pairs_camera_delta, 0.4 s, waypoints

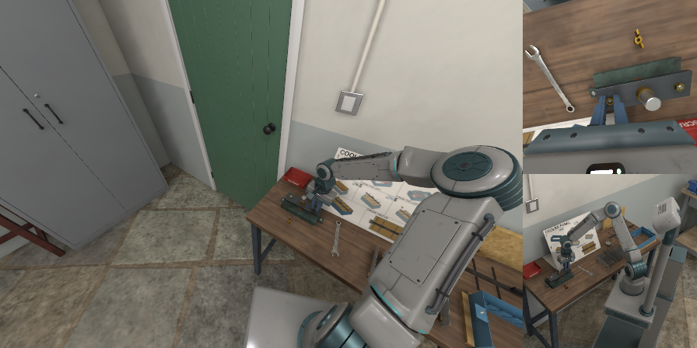R 245 149 783, 0 74 67, -74 -46 50, 12. Base. Camera 711, 0 -74 -67

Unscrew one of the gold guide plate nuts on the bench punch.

position x=+0 y=+0 z=-1 rotation rx=+0.1 ry=-39.8 rz=-35.6 grip=-12 | base forward=+0 left=+0 turn_left=+0.0
